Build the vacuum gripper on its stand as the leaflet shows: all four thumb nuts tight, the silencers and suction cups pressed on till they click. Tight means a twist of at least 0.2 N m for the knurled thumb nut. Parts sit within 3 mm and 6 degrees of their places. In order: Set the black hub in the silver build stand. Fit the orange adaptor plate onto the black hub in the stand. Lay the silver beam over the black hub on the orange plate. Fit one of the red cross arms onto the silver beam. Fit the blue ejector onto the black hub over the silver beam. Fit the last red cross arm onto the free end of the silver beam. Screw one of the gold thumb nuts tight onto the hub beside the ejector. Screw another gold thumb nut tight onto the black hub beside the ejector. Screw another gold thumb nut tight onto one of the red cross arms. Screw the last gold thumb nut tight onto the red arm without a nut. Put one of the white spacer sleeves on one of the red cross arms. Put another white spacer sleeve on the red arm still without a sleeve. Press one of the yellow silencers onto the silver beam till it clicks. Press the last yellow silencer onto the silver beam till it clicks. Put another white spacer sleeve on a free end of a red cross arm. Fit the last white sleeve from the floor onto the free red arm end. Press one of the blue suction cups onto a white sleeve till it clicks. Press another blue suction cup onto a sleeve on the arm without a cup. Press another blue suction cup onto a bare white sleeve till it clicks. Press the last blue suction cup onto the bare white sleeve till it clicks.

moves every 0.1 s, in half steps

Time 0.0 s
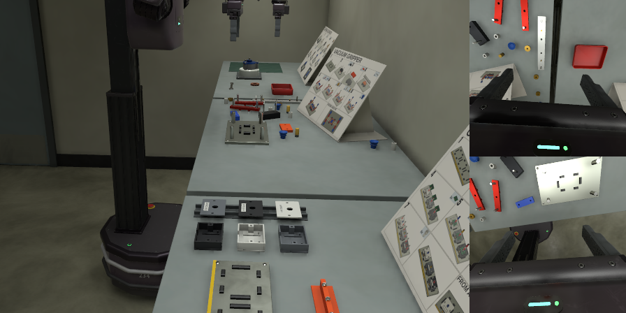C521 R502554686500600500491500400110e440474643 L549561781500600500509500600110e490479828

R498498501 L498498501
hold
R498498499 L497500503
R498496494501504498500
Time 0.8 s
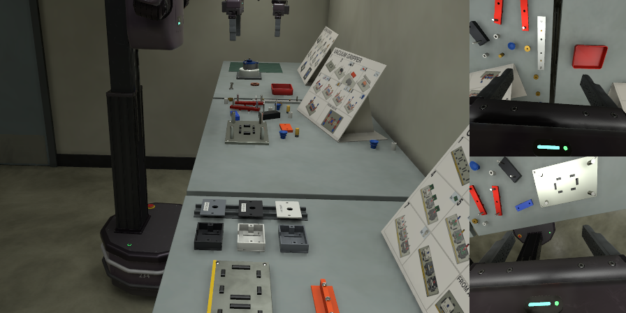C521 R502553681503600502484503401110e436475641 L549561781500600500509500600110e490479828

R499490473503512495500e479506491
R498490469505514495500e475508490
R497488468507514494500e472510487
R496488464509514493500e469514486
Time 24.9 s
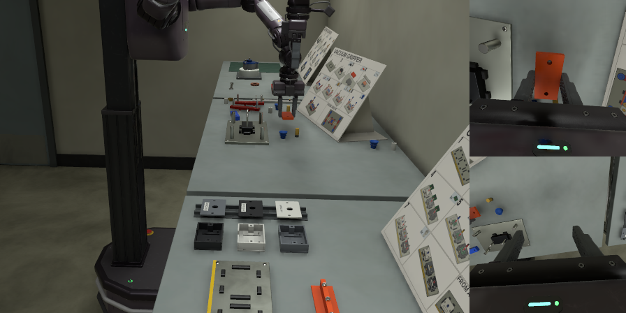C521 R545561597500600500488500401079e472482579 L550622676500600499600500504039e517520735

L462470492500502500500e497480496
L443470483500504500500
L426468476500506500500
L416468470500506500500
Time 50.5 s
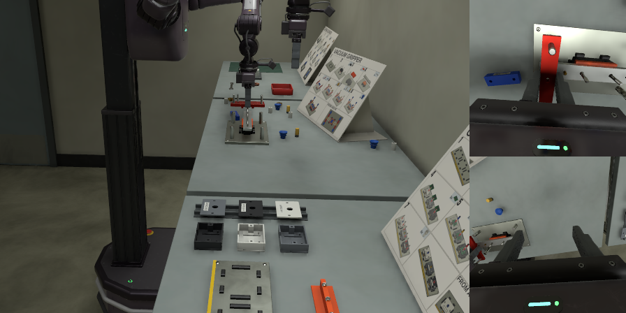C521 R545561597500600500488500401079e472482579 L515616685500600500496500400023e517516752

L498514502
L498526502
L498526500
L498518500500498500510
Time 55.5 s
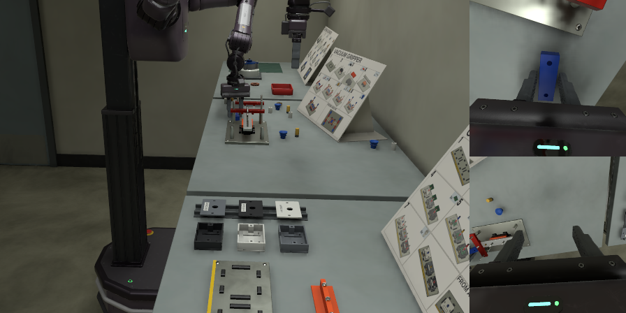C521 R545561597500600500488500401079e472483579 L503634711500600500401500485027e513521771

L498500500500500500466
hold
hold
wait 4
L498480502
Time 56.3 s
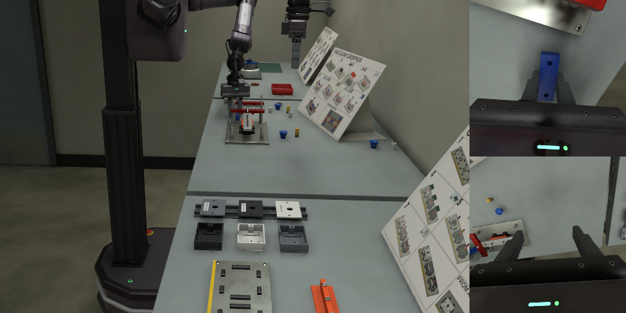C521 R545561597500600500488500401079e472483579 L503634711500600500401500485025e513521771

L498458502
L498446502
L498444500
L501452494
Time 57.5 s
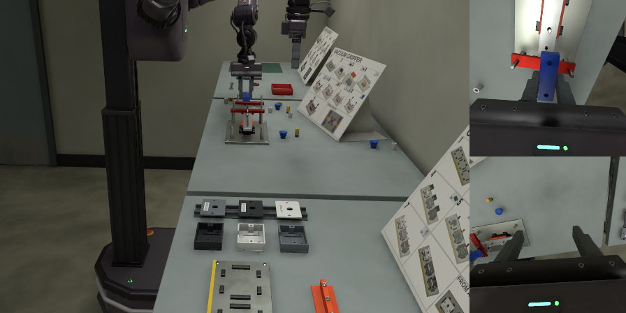C521 R545561597500600500488500401079e472482579 L513608683500600500400500496025e515506752

L505490407498510500500
L501498416500508500500
L499504427500506498500
L500512449498504498500
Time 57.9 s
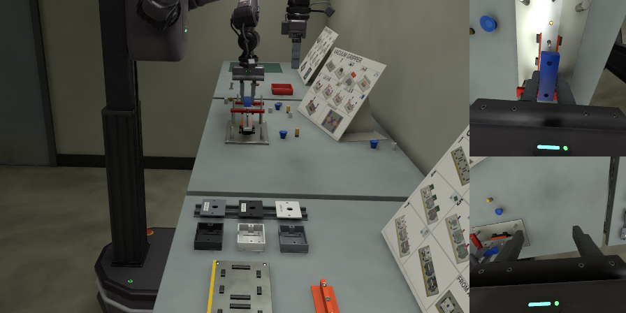C521 R545561597500600500488500401079e472482580 L514608665500600500400500502025e515507734

L500516471498504498500
L500510490
L498502498
hold
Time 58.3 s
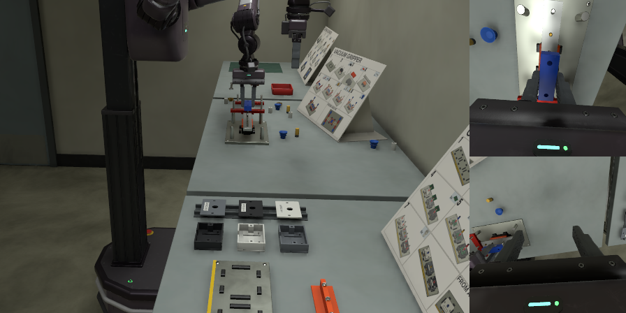C521 R545561597500600500488500401079e472482580 L514610662501600499400501503025e515509730

hold
L496506503
L497512505500498502500
L499512504
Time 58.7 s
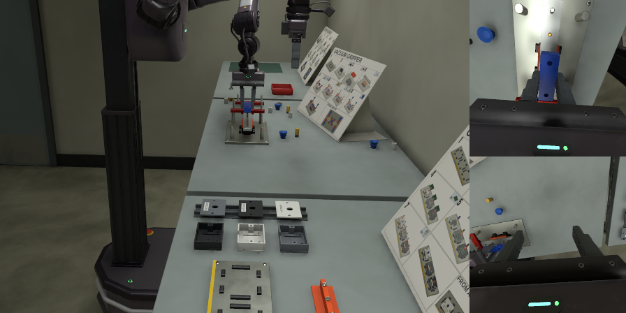C521 R545561597500600500488500401079e472482580 L514612662500600500400500502025e515510729

L499510504500500500500
L498508502
L498506502
L498504502
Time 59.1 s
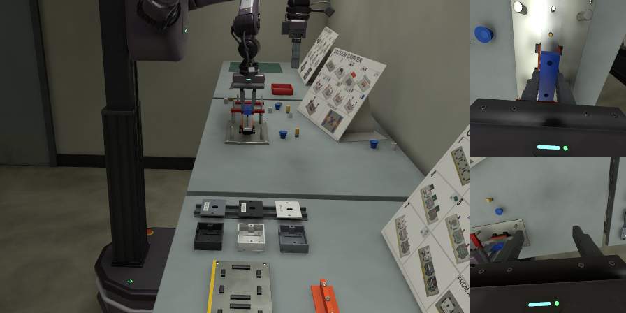C521 R545561597500600500488500401079e472482580 L514614662500600500400500503025e515511729

hold
hold
hold
L498510500
L498522500
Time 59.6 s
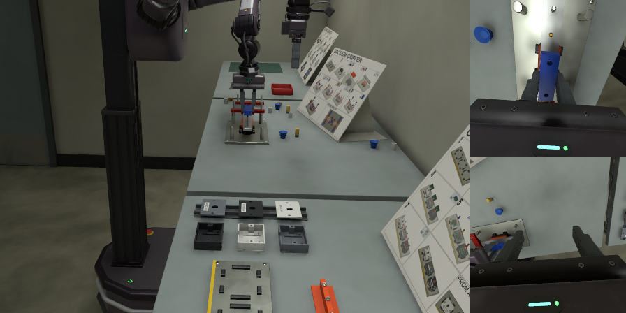C521 R545561597500600500488500401079e472482580 L514615662500600500400500503025e515512729

L496522503
L496516503
L498514502
L498512502500500500511
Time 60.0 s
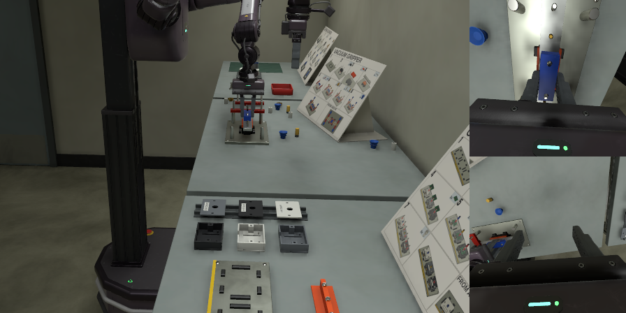C521 R545561597500600500488500401079e472482580 L514620662500600500400500503025e515515728

hold
hold
hold
hold
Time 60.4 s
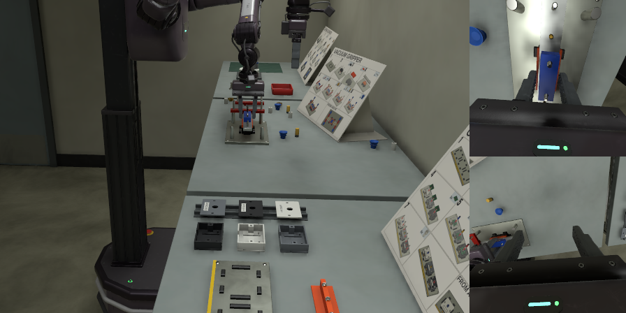C521 R545561597500600500488500401079e472482580 L514621662500600500400500503036e515515728

hold
hold
hold
L498482502
L498466502
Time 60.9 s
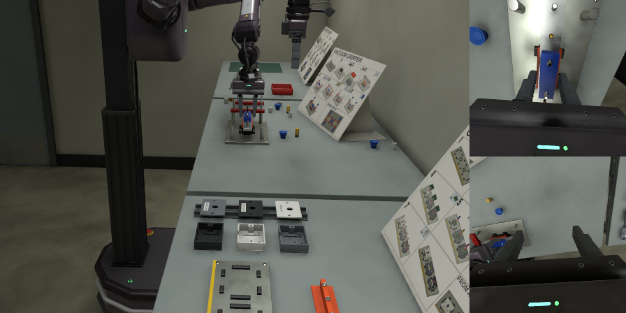C521 R545561597500600500488500401079e472482580 L514618662500600500400500503036e515514728

L497468505500492500500
L497480513500484500500
L500482529500476500500
L501482547500468500500
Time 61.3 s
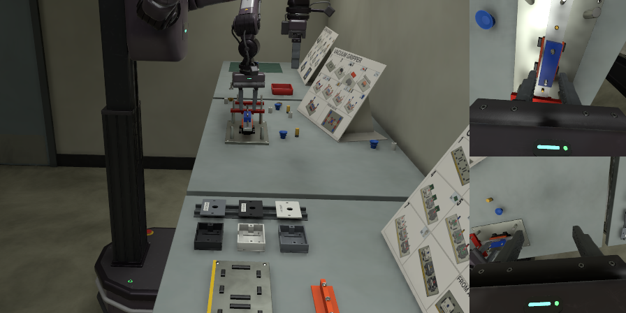C521 R545561597500600500488500401079e472482580 L514613666500600500401500488036e516512732

L499482564500464500500
L499482574500462500503
L500484580500462500500e497488576
L501488584500464500500
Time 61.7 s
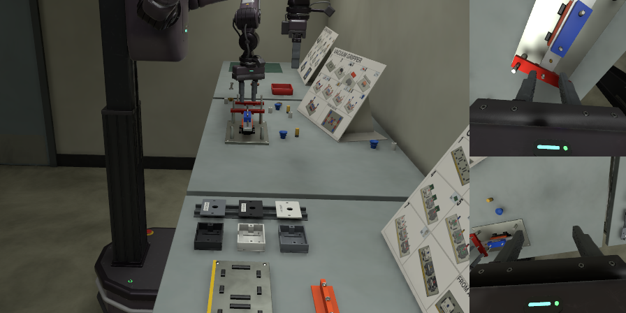C521 R545561597500600500488500401079e472482580 L514610683500600499408500460036e516510748

L500492578500464500500
L500498571500464500504
L501506573500464502500
L502512577502464502500
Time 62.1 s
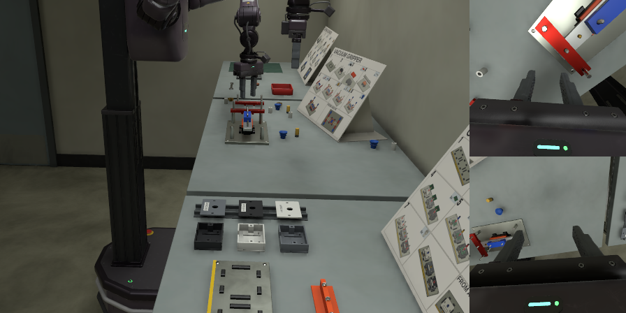C521 R545561597500600500488500401079e472483579 L515610699500600499423499436040e513511765

L504514587502464500500
L505512595500464500500
L505510603500464500500e453506589
L506508607500464500500e443504589
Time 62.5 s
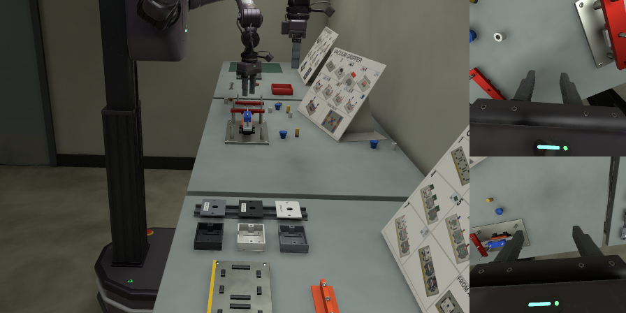C521 R545561597500600500488500401079e472482579 L517613720500600500444500417040e505513784

L506508607500464500500e436508585
L506508607500464500500e430512578
L505508605502464500500
L505510603502464500503
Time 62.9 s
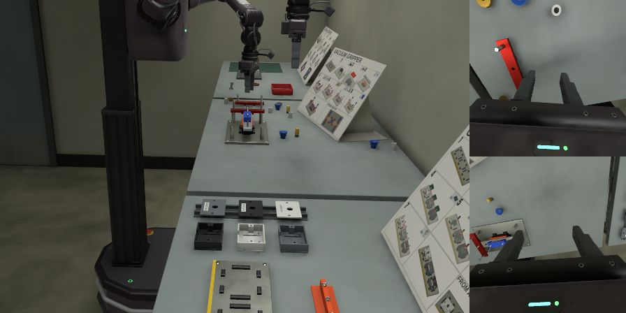C521 R545561597500600500488500401079e472482579 L518615744500600500469500405040e489516802

L505514595500464500500
L505514585500466500500
L502516561502474500500
L499518537502480500503
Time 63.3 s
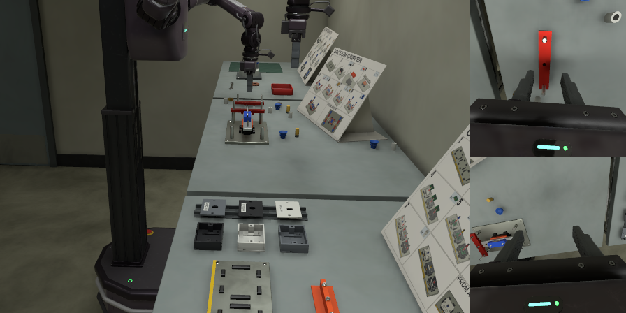C521 R545561598500600500488500401079e472482579 L519619760500600500492500400043e475520811

L500510518
hold
L500498498
hold
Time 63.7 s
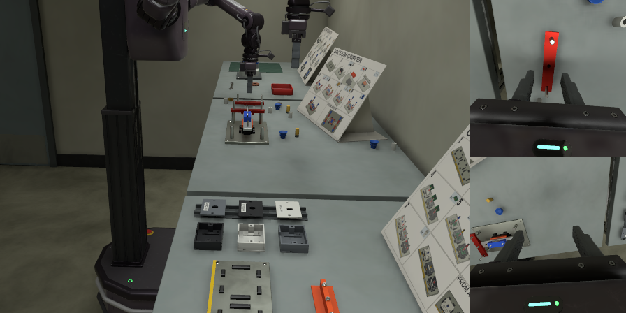C521 R545561597500600500488500401079e472482579 L520620761500600500494500400043e474521812

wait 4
L498498498500498500500
hold
hold
hold
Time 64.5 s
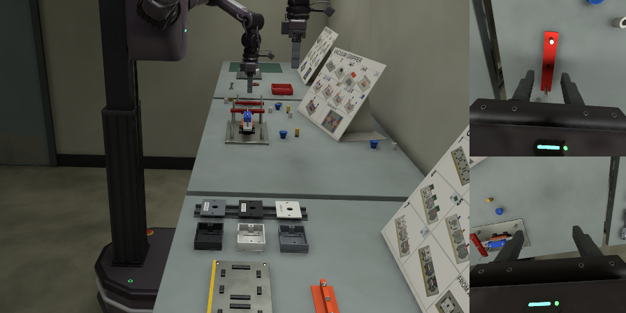C521 R545561597500600500488500401079e472482579 L520620761500600500495500400043e474521812

L500518498
L500538498
L498546500
L498544500
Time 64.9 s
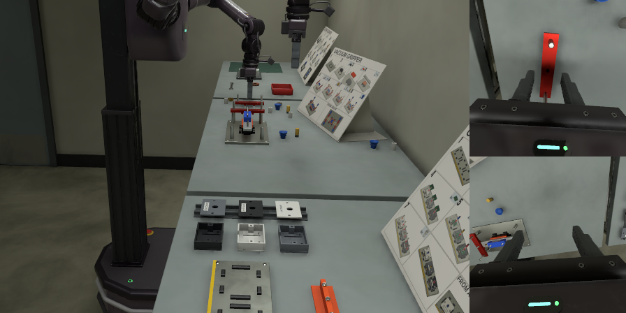C521 R545561597500600500488500401079e472482579 L520627761500600500495500400043e477523810

L498538498e511524496
L498530500e504526499
L496516501e502516500
L498504500
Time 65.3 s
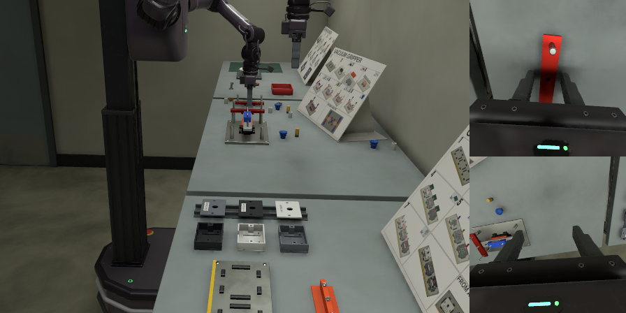C521 R545561597500600500488500401079e472482580 L520633761500600500495500400043e478527810

hold
L500498498500502500460
L500498498500502500460
L498498500500500498460
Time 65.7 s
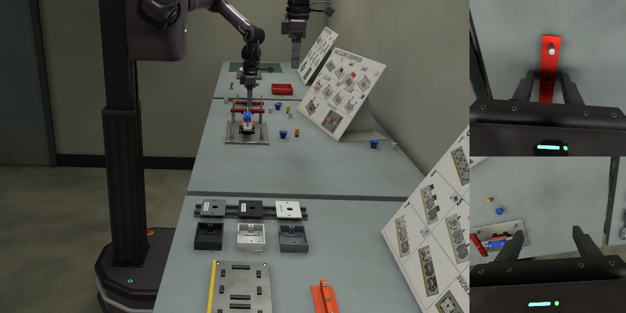C521 R545561597500600500488500401079e472483579 L520634761500600500494500400037e478527810

L498498500500500498463
L498498500500500500500
hold
hold
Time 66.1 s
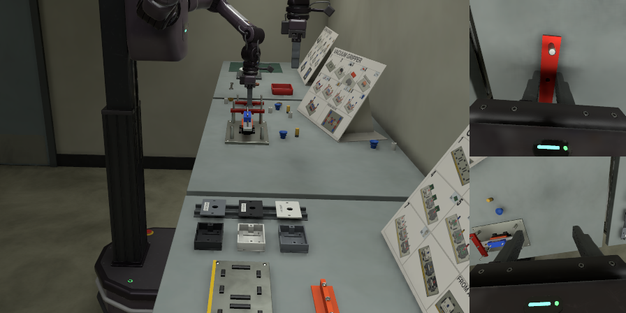C521 R545561597500600500488500401079e472482579 L520633761500600500494500400023e478527810

hold
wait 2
L498476498
L498454498
L496444501
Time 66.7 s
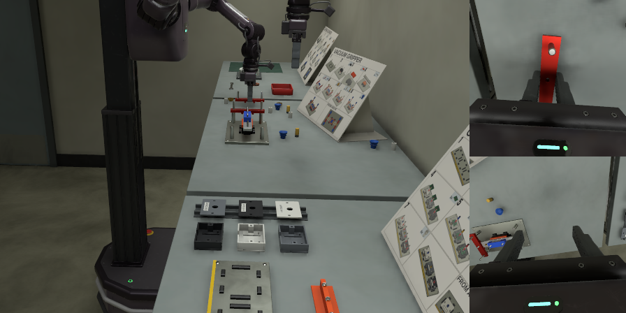C521 R545561598500600500488500401079e472482579 L520629761500600500494500400023e476526811

L496444501
L496458493
L494476481
L492478459500498500500
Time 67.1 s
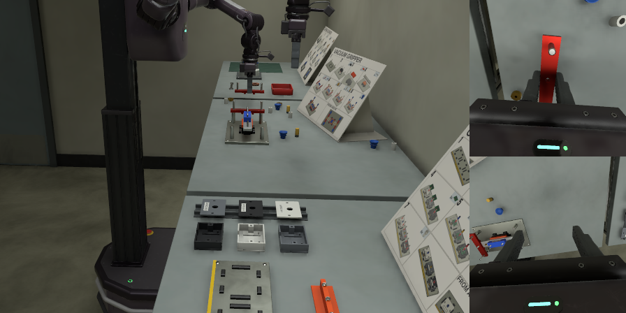C521 R545561598500600500488500401079e472482580 L519620759500600500495500400023e475524811

L487474435500496500500
L483472416500494500500e562480463
L480470404e571482451
L479468396500496500500e579474437
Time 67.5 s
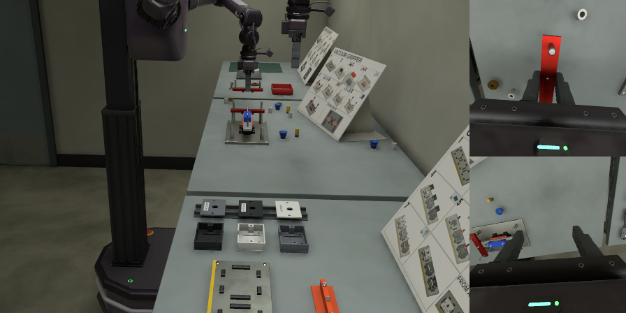C521 R545561598500600500488500401079e472482579 L516614742500600500498500400023e487520804

L477468397500494500500e577464429
L477468399498494500500e571456418
L477472401498494500500e563458411
L479474406e553456409
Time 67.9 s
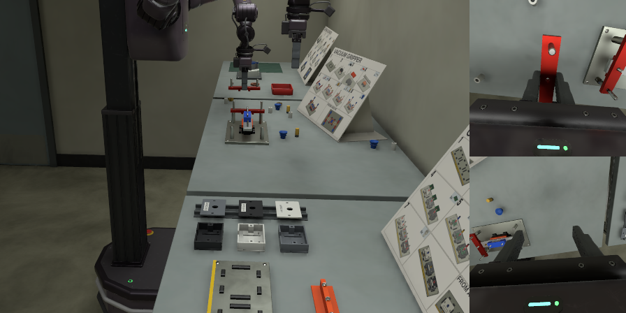C521 R545561597500600500488500401079e472482579 L512607719500600500502500400023e503511786

L481476418500496500500e540460414
L485482438e527476435
L487488458498498500500e516492458
L492494481
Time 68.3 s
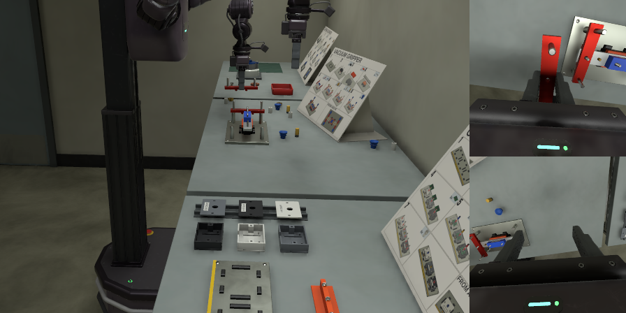C521 R545561597500600500488500401079e472482579 L509604704500600500505500400023e509505772

hold
L498498502
hold
B501500499
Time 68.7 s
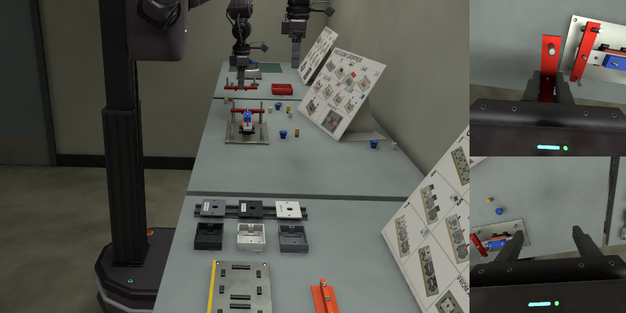C521 R545561597500600500488500401079e472482580 L508603703500600500505500400023e510505771

B506499489
B514496473
B523493456
B530491445
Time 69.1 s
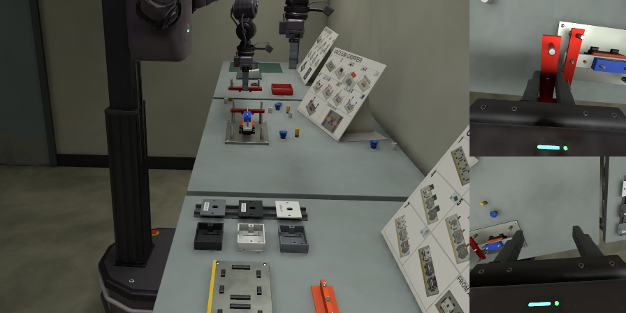C521 R543561587500600499480500402079e470482575 L514603696501600499497499400023e521506763

B532491441
B530491444
B524493455
B515495471
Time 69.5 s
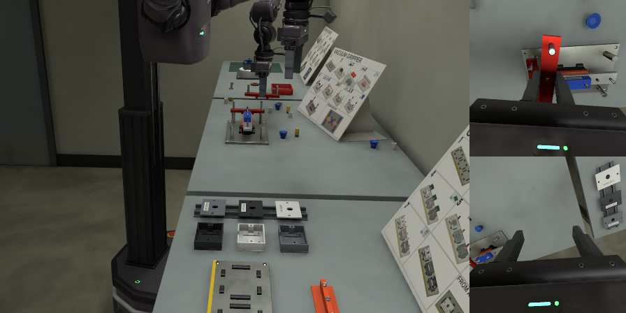C521 R539562562500600500464500407079e462483564 L529604674500600500481500402023e545505741

hold
hold
R497496508
hold
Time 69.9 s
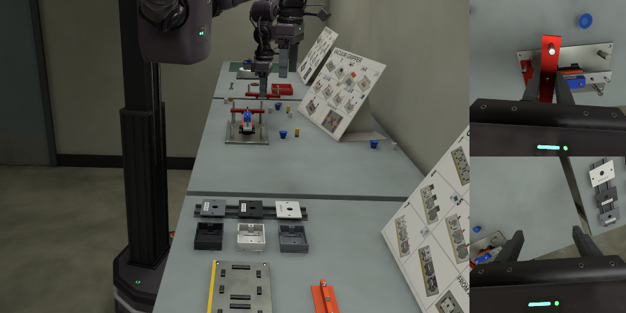C521 R536561561501600500462500407079e461482562 L528603673501600499479499402023e547505738

hold
hold
hold
L496498504500500500500
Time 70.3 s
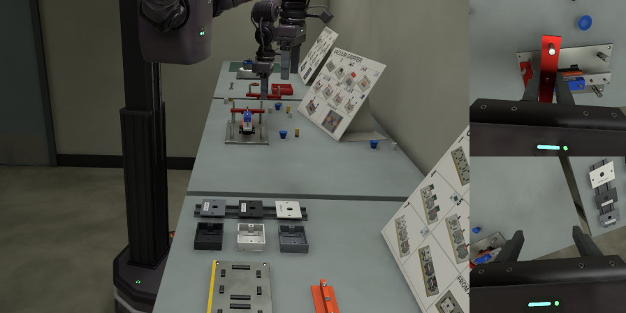C521 R537562560500600500462500407079e462483563 L529604672500600500479500402023e547506738

hold
hold
L492502484500496500500
L481504462500490500500
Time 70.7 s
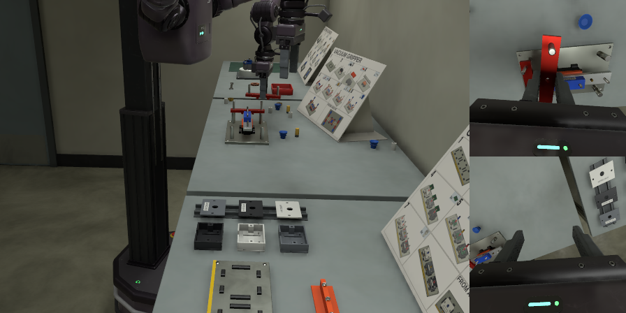C521 R536561561500600500462500407079e461483562 L528604671500600500480500402023e548506736

L471506443500488500500
L466508428500488500500
L460510420500488500500
L458510416497488499500
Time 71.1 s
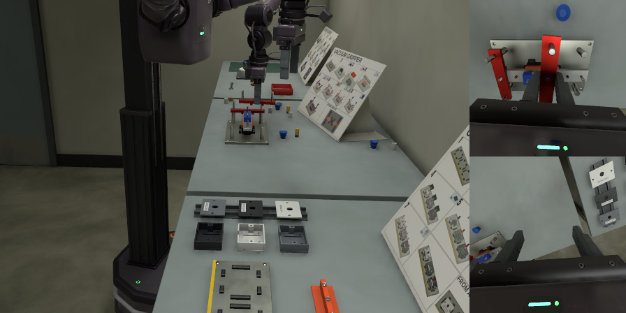C521 R536562561500600500462500407079e461483563 L521606656500600501489501401023e548509718

L462512425497488499500e486516418
L470516437500490500500e480510425
L478518455500494500500e484512445
L485516474e491516469
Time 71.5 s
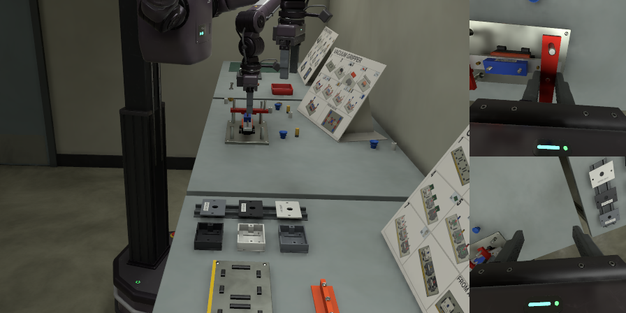C521 R536562560500600500462500407079e462483563 L514610641500600501496501400023e544512702

L493508490
hold
L499498503
hold
